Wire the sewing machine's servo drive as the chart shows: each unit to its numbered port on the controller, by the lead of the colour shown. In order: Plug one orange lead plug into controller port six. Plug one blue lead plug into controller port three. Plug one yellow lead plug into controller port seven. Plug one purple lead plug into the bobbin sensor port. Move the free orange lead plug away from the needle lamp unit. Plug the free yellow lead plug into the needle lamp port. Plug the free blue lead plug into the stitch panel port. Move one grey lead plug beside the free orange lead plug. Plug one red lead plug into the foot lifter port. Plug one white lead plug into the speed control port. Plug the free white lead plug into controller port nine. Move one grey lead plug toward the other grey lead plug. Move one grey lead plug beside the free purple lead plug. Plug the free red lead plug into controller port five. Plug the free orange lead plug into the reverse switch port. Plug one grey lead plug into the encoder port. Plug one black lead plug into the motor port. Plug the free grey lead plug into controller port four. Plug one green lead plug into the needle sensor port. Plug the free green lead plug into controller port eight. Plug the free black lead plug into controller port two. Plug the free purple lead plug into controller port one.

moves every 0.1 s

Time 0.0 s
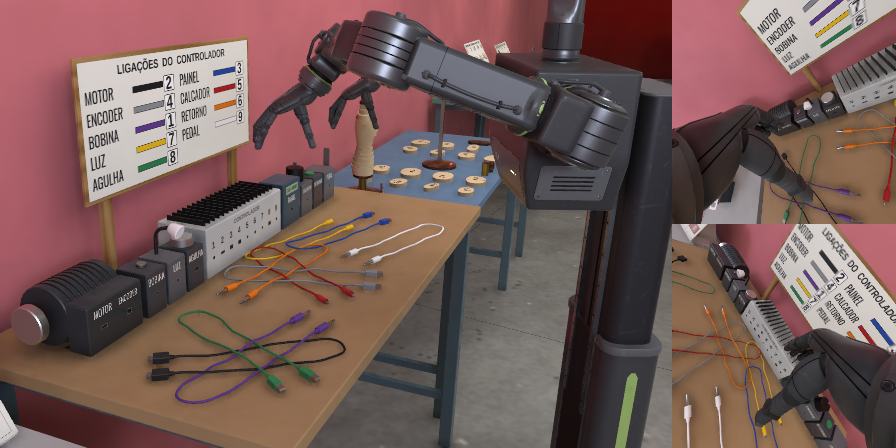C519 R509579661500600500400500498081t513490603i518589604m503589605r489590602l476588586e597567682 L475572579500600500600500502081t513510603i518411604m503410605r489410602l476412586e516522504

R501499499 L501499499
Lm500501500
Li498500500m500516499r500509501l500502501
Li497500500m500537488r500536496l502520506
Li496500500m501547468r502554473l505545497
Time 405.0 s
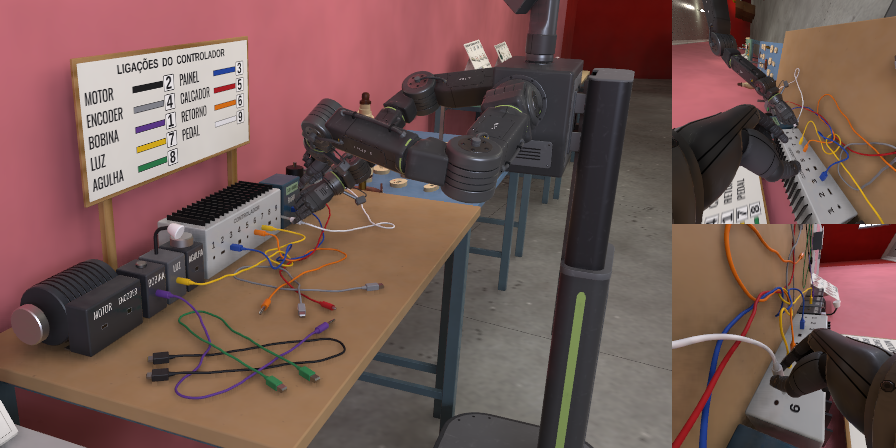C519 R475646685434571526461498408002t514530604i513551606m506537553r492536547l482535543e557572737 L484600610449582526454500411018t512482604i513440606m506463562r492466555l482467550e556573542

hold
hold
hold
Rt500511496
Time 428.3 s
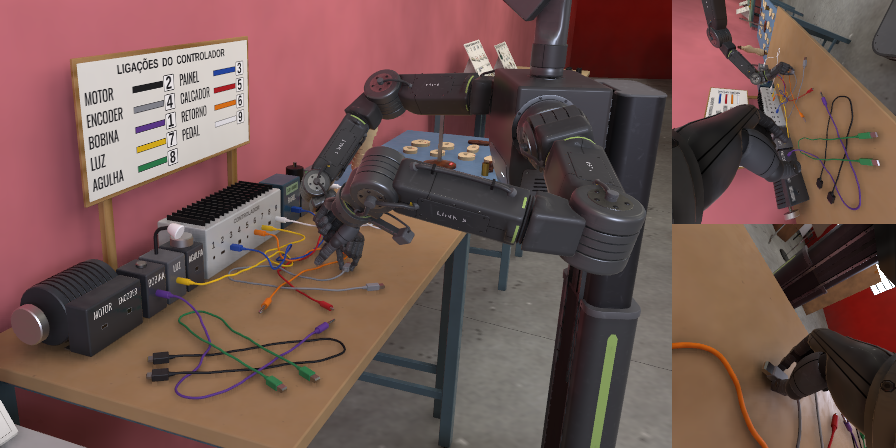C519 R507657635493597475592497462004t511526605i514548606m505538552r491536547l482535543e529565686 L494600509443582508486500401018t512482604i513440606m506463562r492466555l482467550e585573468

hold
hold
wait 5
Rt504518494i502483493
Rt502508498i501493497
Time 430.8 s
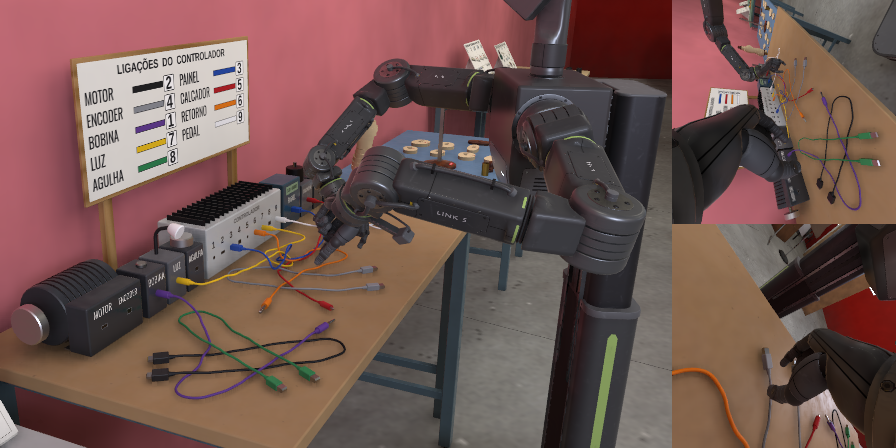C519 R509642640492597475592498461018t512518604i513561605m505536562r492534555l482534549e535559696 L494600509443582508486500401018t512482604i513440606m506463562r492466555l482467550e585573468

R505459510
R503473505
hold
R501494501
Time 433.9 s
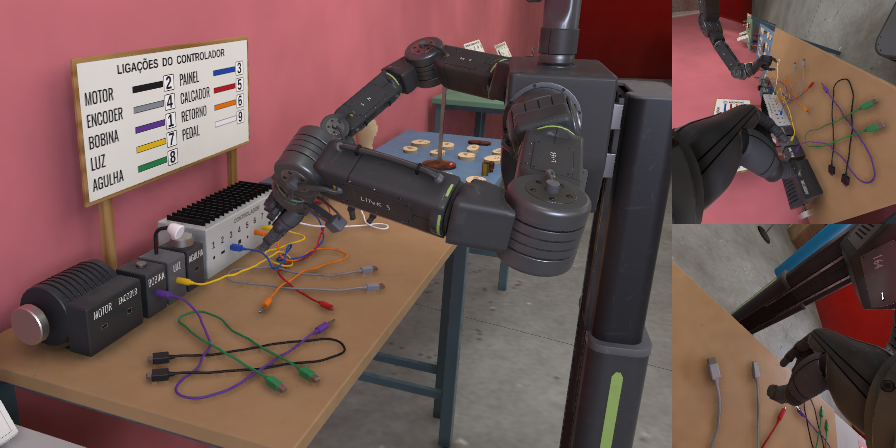C519 R514624625488597477583497445018t512518604i513561605m505536562r492534556l482533549e553544676 L473591497446582518468500405018t512482604i513440606m506463562r492466555l482467550e555564440

B505564452
B505566451
B506567451
B506567450
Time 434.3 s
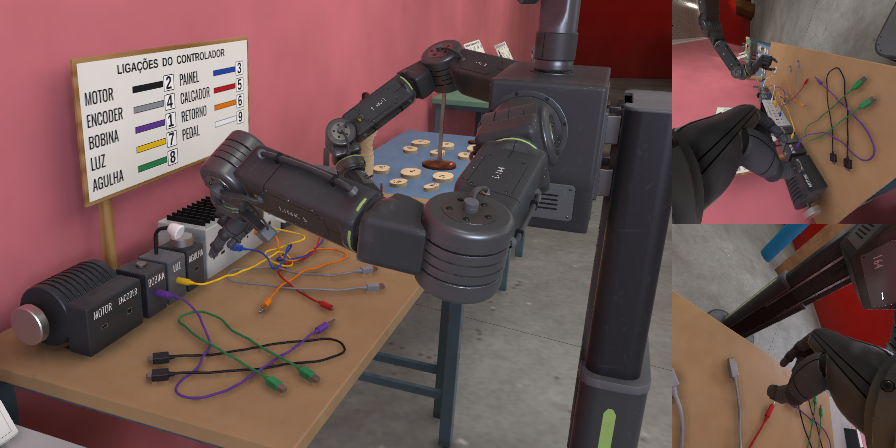C519 R514624610485597479575498434018t512518604i513561605m505536562r492534556l482533549e561544655 L456591490449582526455500411018t512482604i513440606m506463562r492466555l482467550e528564422

B506565451
B505563453
B505561455
B505557457
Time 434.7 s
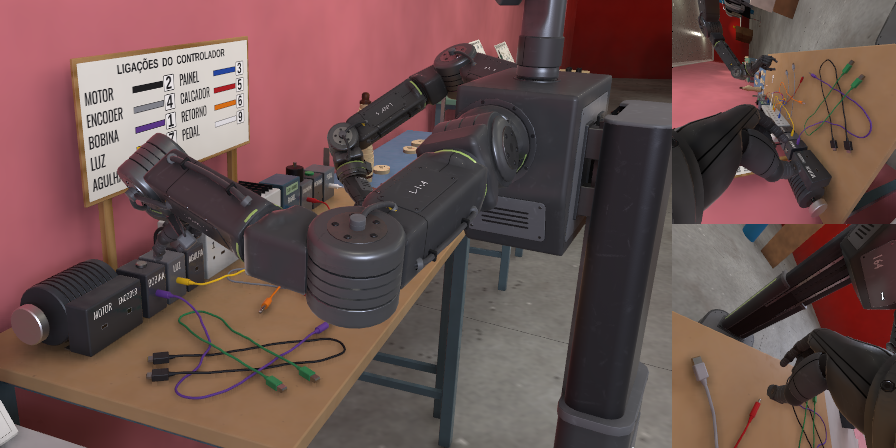C519 R513624597482597482565497424018t512518604i513561605m505536562r492534556l482533549e565544635 L438591486453582533443500418018t512482604i513440606m506463562r492466555l482467550e500564409

B504553460
B503548464
B503542469
B503535474
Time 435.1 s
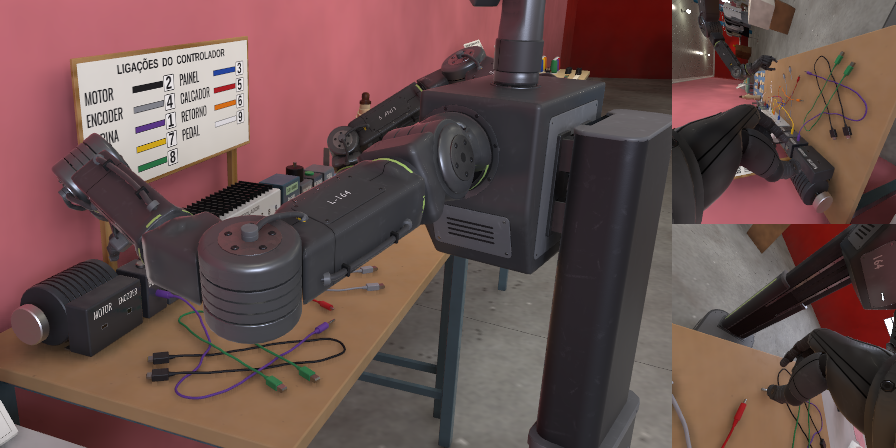C519 R511624587480597484556498417018t512518604i513561605m505536562r492534556l482533549e567544619 L424591485457582538434500425018t512482604i513440606m506463562r492466555l482467550e478564401

B502529479
B501522484
B500514489
B500506495
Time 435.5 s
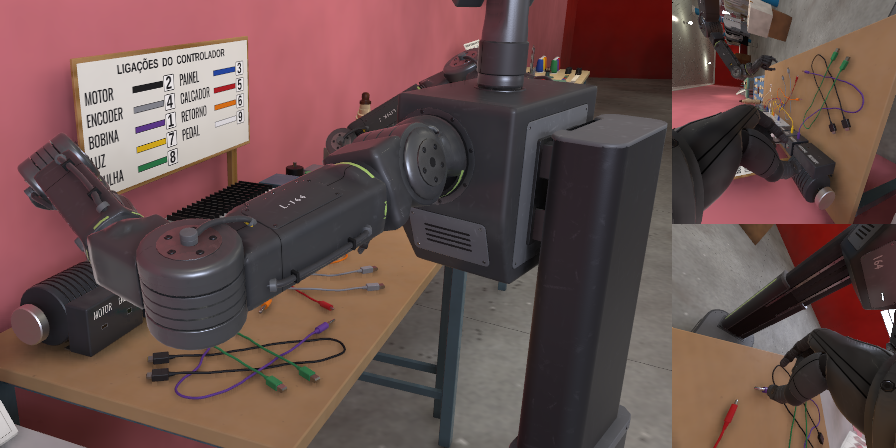C519 R509624582479597485552497414018t512518604i513561605m505536562r492534556l482533549e567544612 L417591485459582540430500428018t512482604i513440606m506463562r492466555l482467550e467564398

hold
hold
hold
hold
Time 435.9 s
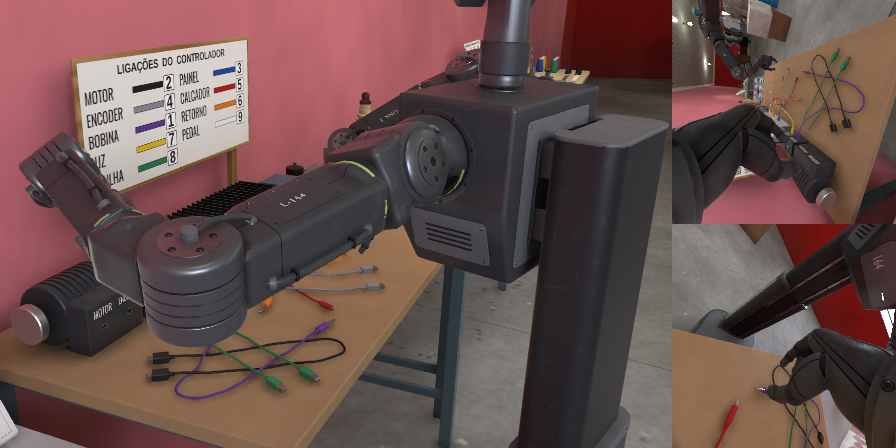C519 R509624583479597485551497414018t512518604i513561605m505536562r492534556l482533549e567544612 L418591485459582540430500428018t512482604i513440606m506463562r492466555l482467550e466564398

hold
hold
hold
hold
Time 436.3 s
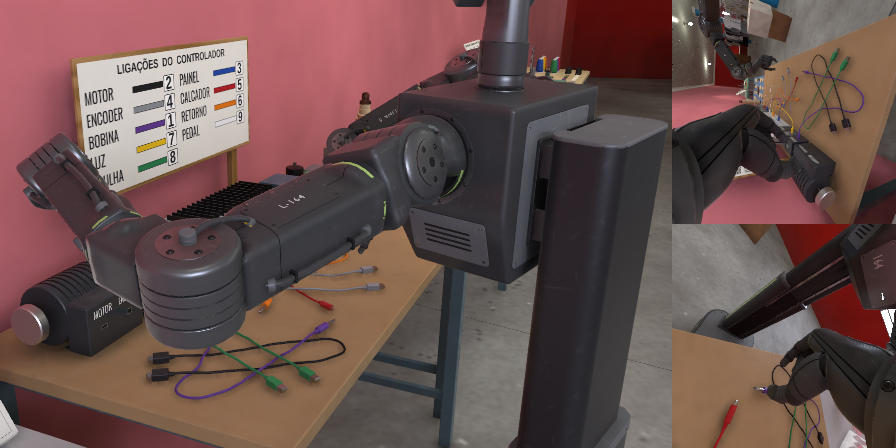C519 R509624582479597485552497414018t512518604i513561605m505536562r492534556l482533549e567544612 L417591485459582540430500428018t512482604i513440606m506463562r492466555l482467550e466564398

R505504506500504500500
R509508512500508500500
R515515522500514500500
R520521529500519500500
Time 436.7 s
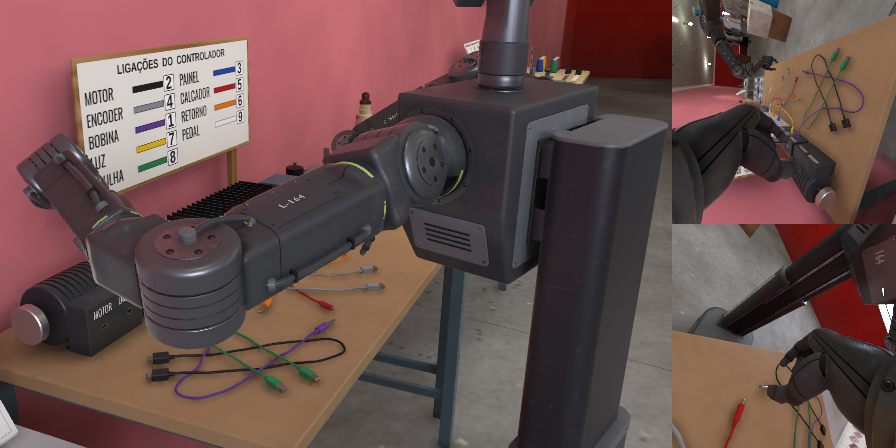C519 R511626586478597486545497411018t512518604i513561605m505536562r492534556l482533549e570546612 L417591485459582540430500428018t512482604i513440606m506463562r492466555l482467550e466564398

R524526535500522501500e535521505
R526529538500522501500e535523503
R527533540500519501500
R526536541500516500500
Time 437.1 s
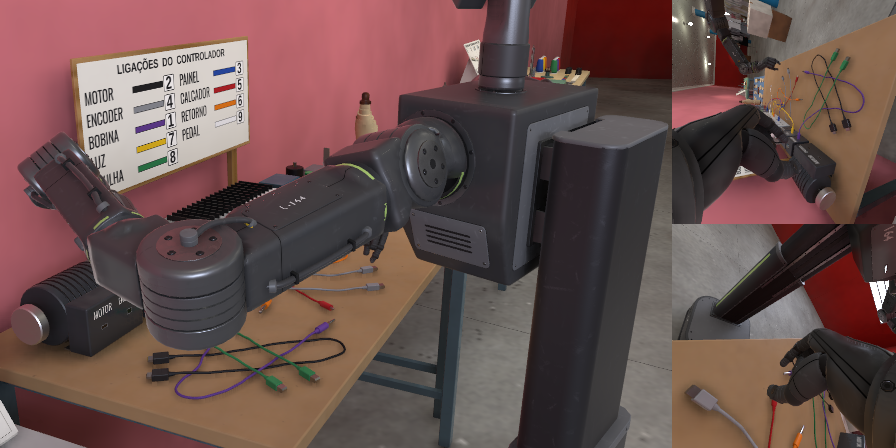C519 R517634596475596491525497403018t512518604i513561605m505536562r492534556l482533549e581552614 L418591485459582540430500428018t512482604i513440606m506463562r492466555l482467550e466564398

R522533534501512500500
R517526526501508500500
R511516515
R507509508501502500500
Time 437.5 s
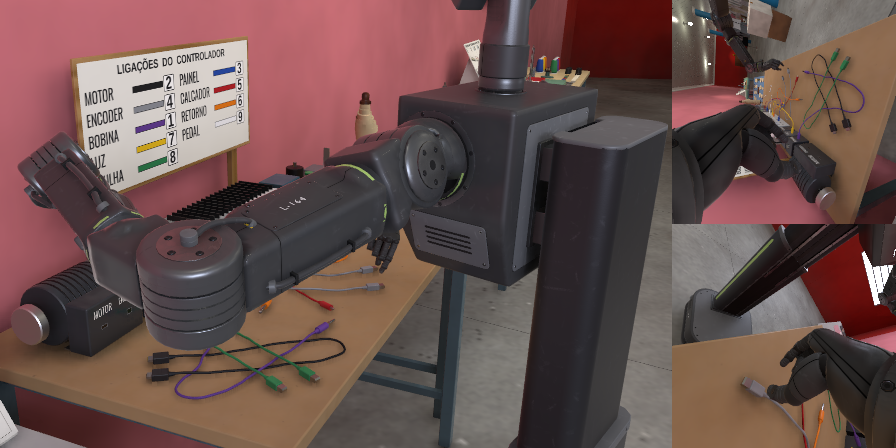C519 R524645608474596494511497401018t512518604i513561605m505536562r492534556l482533549e585558613 L418591485459582540430500428018t512482604i513440606m506463562r492466555l482467550e466564398

hold
R502501502
R501500501
hold
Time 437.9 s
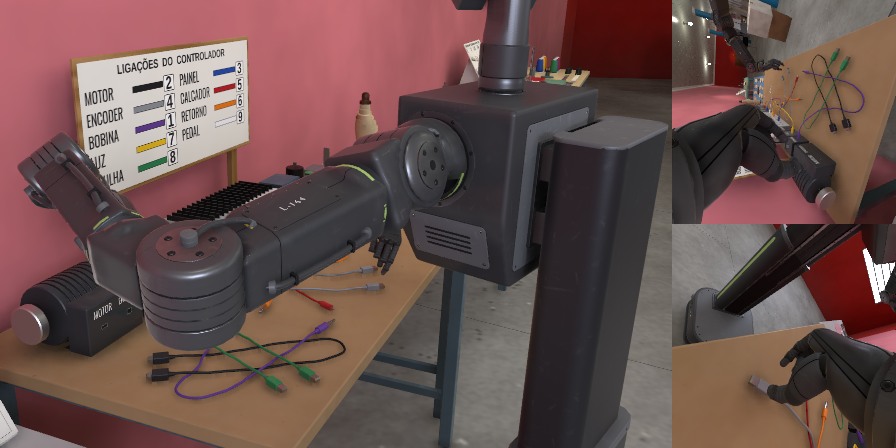C519 R525646609474597495511498401018t512518604i513561605m505536562r492534556l482533549e585558613 L418591485459582540430500428018t512482604i513440606m506463562r492466555l482467550e466564398

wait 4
R500500499
hold
hold
R501499499
hold
hold
hold
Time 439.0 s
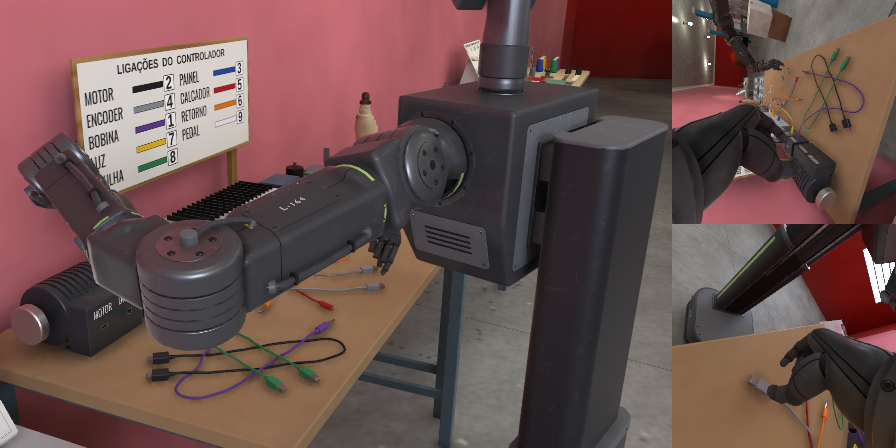C519 R525646609474597495511498401018t512518604i513561605m505536562r492534556l482533549e585558613 L418591485459582540430500428018t512482604i513440606m506463562r492466555l482467550e466564398

R498506500500496500500
R494512500499492500500
R491519500499489500500
R490522501500489500500
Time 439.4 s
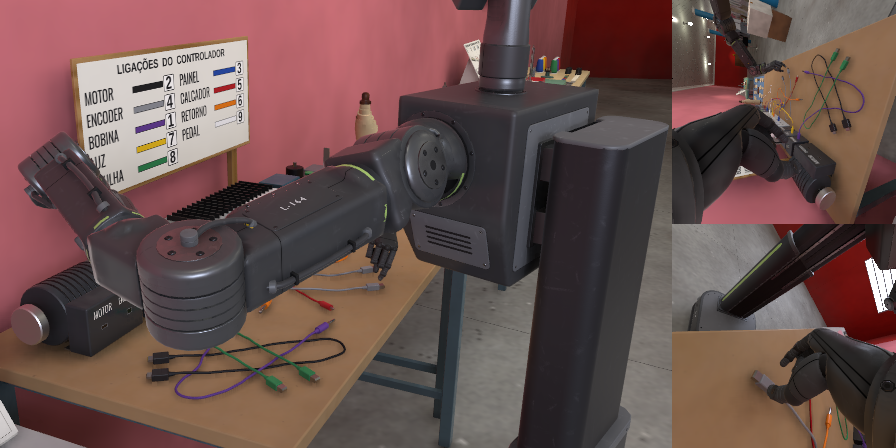C519 R523651609475597492519497402018t512518604i513561605m505536562r492534556l482533549e580561613 L418591485459582540430500428018t512482604i513440606m506463562r492466555l482467550e466564398

R492523500500492500500
R494521499
R497515499
R499509499
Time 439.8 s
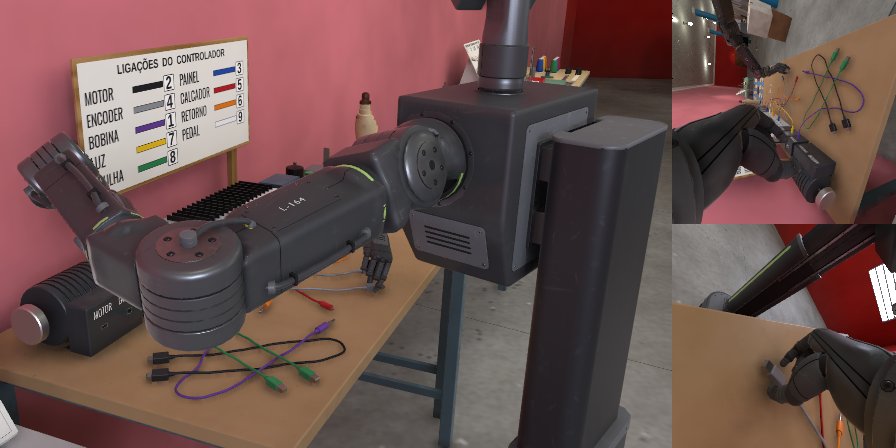C519 R521657609476597490524496403018t512518604i513561605m505536562r492534556l482533549e573566612 L417591485459582540430500428018t512482604i513440606m506463562r492466555l482467550e466565398

hold
hold
Rt501500500
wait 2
Rt500504500i500495500l501499501
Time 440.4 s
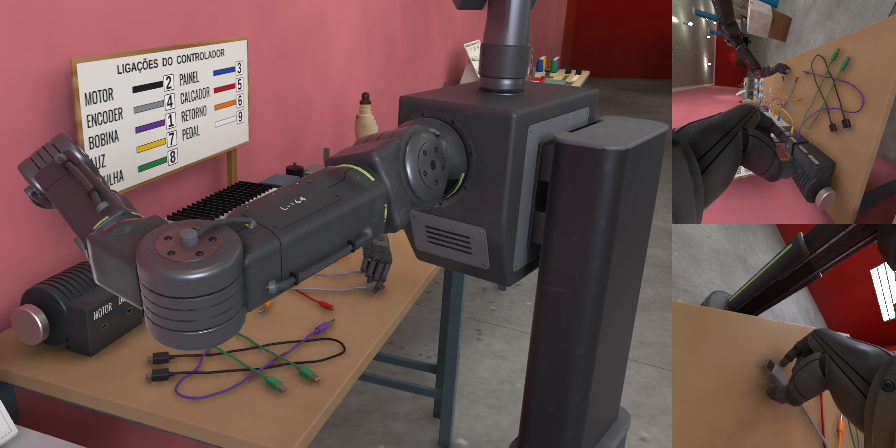C519 R521657609475597491524497403018t512518604i513561605m505536562r492534556l482533549e573567611 L418591485459582540430500428018t512482604i513440606m506463562r492466555l482467550e466564398

hold
Ri500494500
Rt500504500i500494500
Rt500505500i500494500
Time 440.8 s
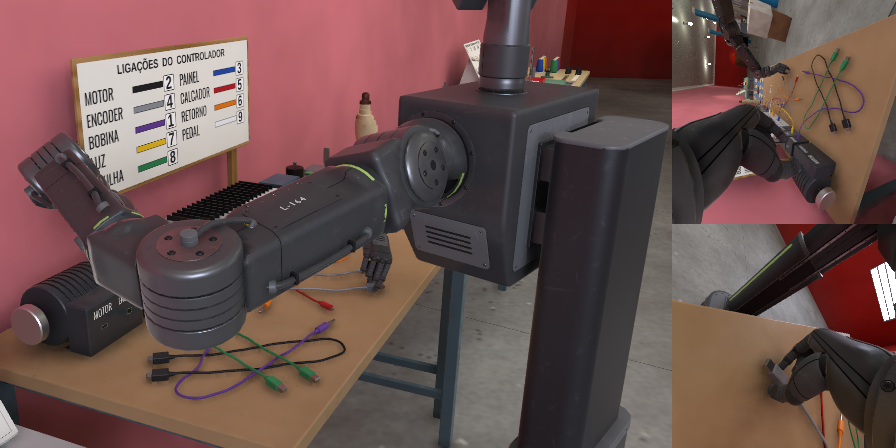C519 R521657609475597491524497403013t512519604i513554606m505536562r492534556l482533550e573567611 L418591485459582540430500428018t512482604i513440606m506463562r492466555l482467550e466564398

Rt501505500i501494500
Rt501505500i501494500
Rt501506500i501494500
Rt501506500i500494500
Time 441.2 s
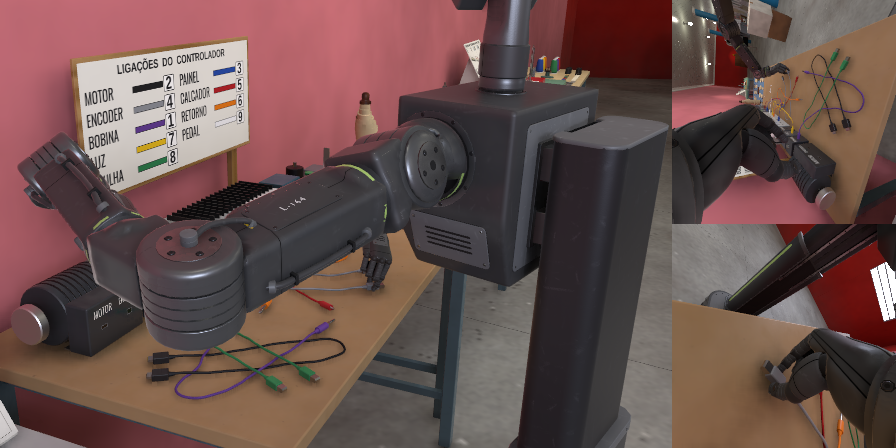C519 R520657609475597491524497403009t511521605i513549606m505536562r492534556l482533550e573567611 L418591485459582540430500428018t512482604i513440606m506463562r492466555l482467550e466564398

Rt501505500i501494499
Rt502508498i501493497r500500499l500500499
Rt502513496i502488495m500500498r500500498l500500498
Rt503518494i503485493m500500497r500500497
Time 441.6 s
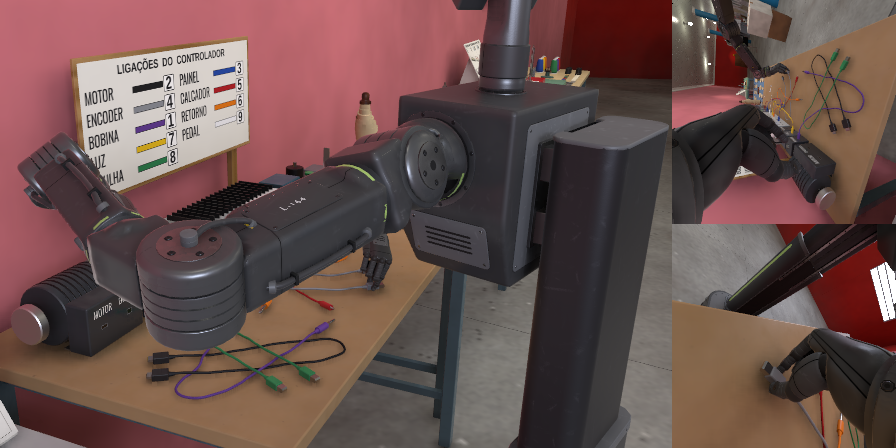C519 R520657609475597491524497403006t511522605i514546606m505536562r492534555l482533549e573567611 L418591485459582540430500428018t512482604i513440606m506463562r492466555l482467550e466564398

Rl501500498
Rt503518495m500500497r500500498l501501498
Rt504517495i498486494m500500497r500500498
Rt506517495r500500498l500500498
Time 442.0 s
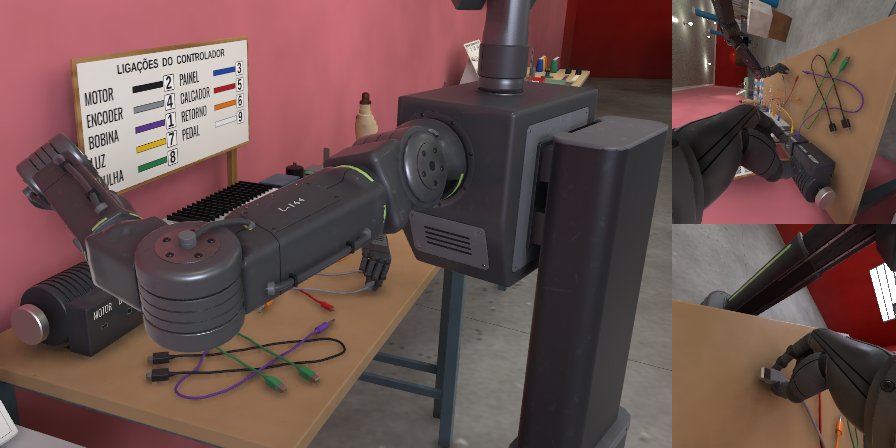C519 R520657608476597491524497403003t509524604i520544605m505536558r492534552l483533547e573567611 L417591484459582540430500428018t512482604i513440606m506463562r492466555l482467550e466564398

Rt507517495i497486494m500500497r500500498l500500498
hold
Rt508517495m500500498r500500498l500500498
Ri503486494m500501498r500501498l500501498
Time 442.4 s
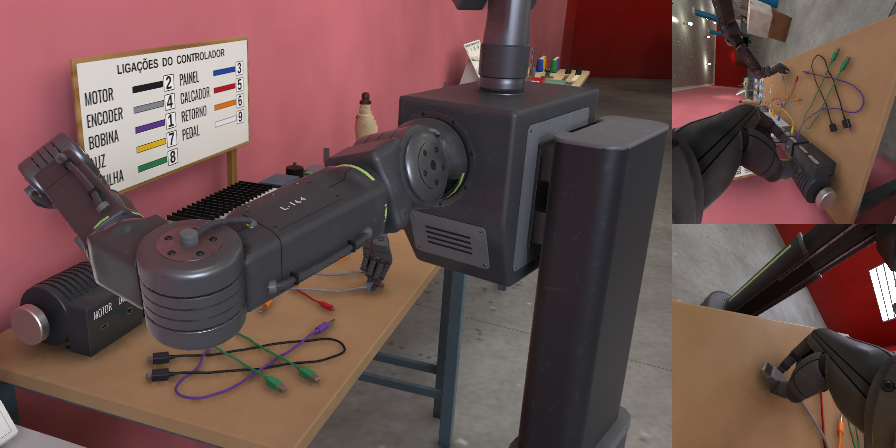C519 R521657609476596490524497403005t511523605i514545606m505536555r492533550l482533545e573567611 L418591485459582540430500428018t512482604i513440606m506463562r492466555l482467550e466564398

hold
hold
hold
R503502501i500485494r500501499l500501499
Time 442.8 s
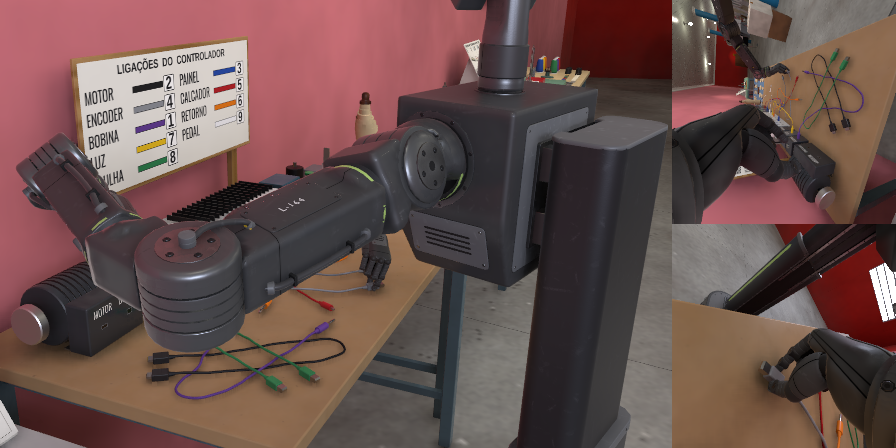C519 R520657608476596491524497403006t513523605i517545606m505537553r492534548l482534543e573567611 L417591485459582540430500428018t512482604i513440606m506463562r492466555l482467550e466564398

R503499501t504520493i500483492m500500499
R503495500
R502491500r499501499
R501489499t502514496i502488495
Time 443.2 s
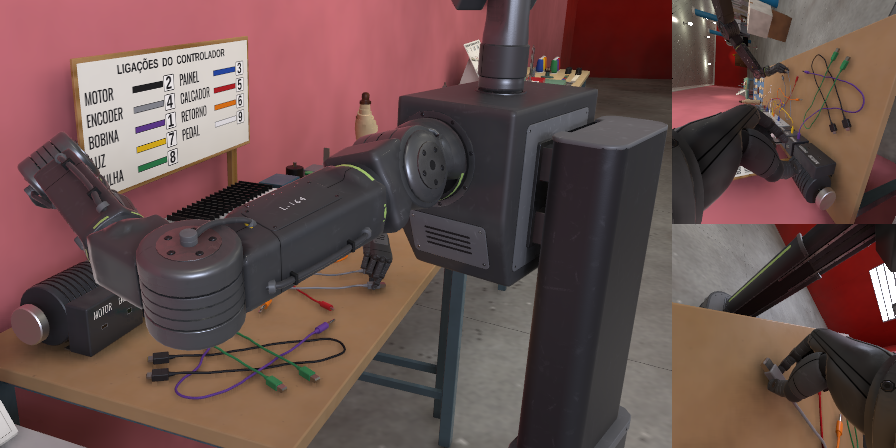C519 R521656609476597491524497403005t515524604i514546606m505538553r492535547l482535543e574566612 L417591485459582540430500428018t512482604i513440606m506463562r492466555l482467550e466564398

Rt500509498i501492497
hold
Rm500500501
Rl500500501
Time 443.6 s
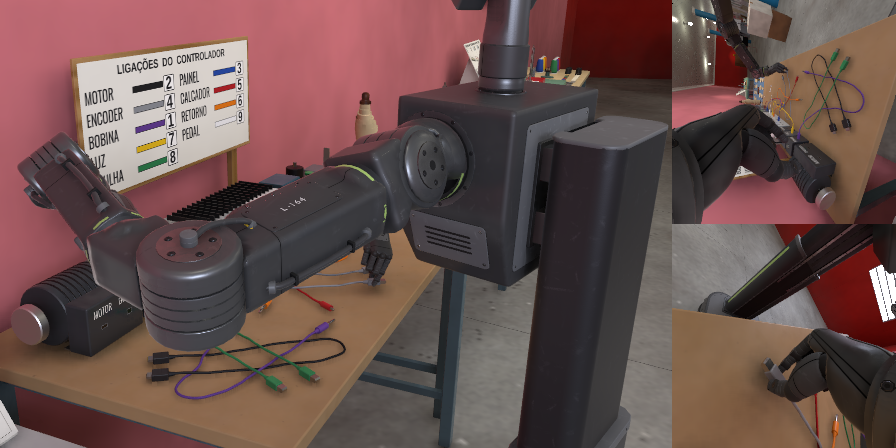C519 R521654609476597491524497403006t515524605i513547606m505538553r491536547l482535543e574565612 L418591485459582540430500428018t512482604i513440606m506463562r492466555l482467550e466565398

hold
hold
R499494496500503500500
R496490492500507500500t499510498i501490497
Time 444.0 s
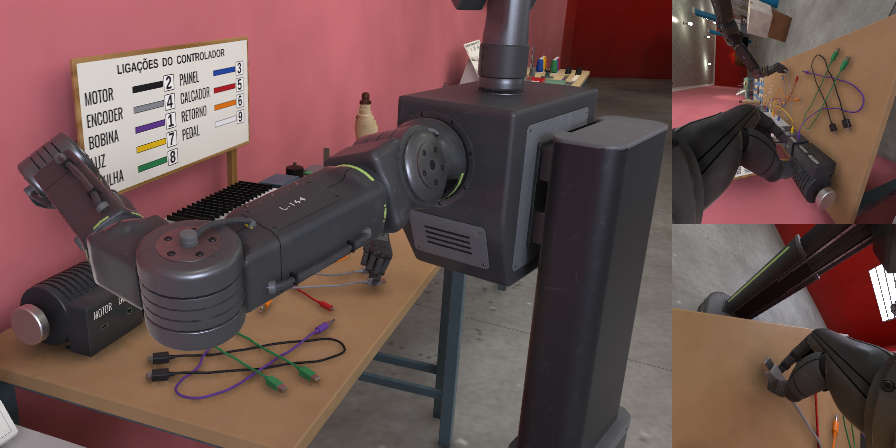C519 R520654608476597491524497403006t514524605i513547606m505538553r491536547l481535543e574565612 L417591485459582540430500428018t512482604i513440606m506463562r492466555l482467550e466565398

R491488487500514500500
R488489483500518500500
R485491480500522500500
R484494478500523500500t500511497i502488496e508491501
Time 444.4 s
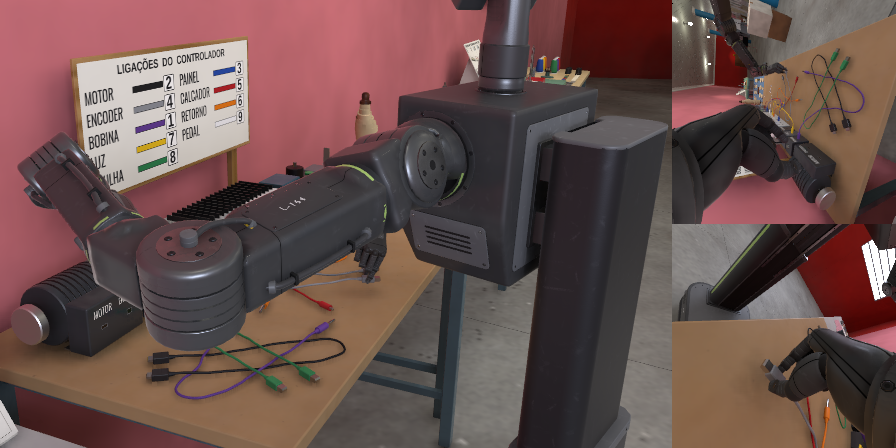C519 R517651604475597496506497400006t513524605i513547606m505538553r491536547l481535543e578562613 L418591485459582540430500428018t512482604i513440606m506463562r492466555l482467550e466565398

R484495477500524501500t501513496i503486494
R484496477500524501500t501515495i503484493m500500499
R484496477499524501500t502517495i503483493l501500500
R483496477499524501500t502519494i502482492
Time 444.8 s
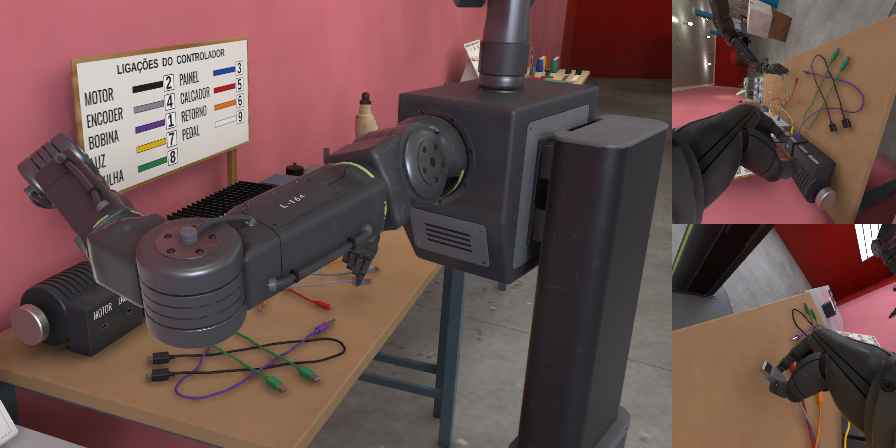C519 R512649597474597502482498402005t512524605i515546606m505538553r491536547l481535543e580559613 L418591485459582540430500428018t512482604i513440606m506463562r492466555l482467550e466564398

R483496477500524501500t503520494e500497500
R483496477500524500500
R482497477500524500500
R482497477500524501500
